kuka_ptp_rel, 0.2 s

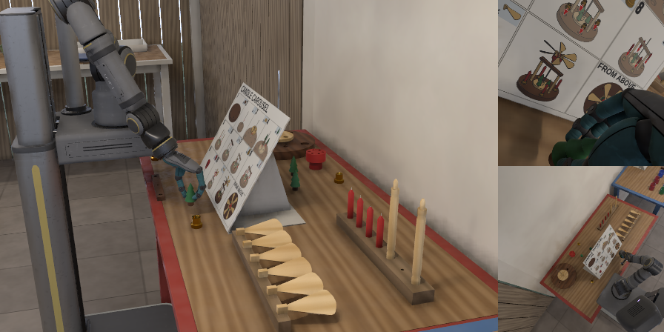R joints -59 -41 -139 138 -33 -12 -28, 211 -295 57, 0 0 -100, 86 -50 0, 15, tips 13 25 104, 20 52 105, 5 53 105. Torso joints 595. Base. Camera 45 -1600 594, 22 92 -34, 97 -24 -2

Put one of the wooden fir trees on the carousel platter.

PTP_REL {A1 10.59, A2 5.83, A3 14.94, A4 2.42, A5 0.95, A6 6.94, A7 4.48}
GRIP(0.1)
SET_thumb({thumb_x 0.4, thumb_y 1.2, thumb_z -0.2})
SET_index({index_x 0.3, index_y -1.5, index_z -0.1})
SET_middle({middle_x 0.1, middle_y -0.9, middle_z -0.2})
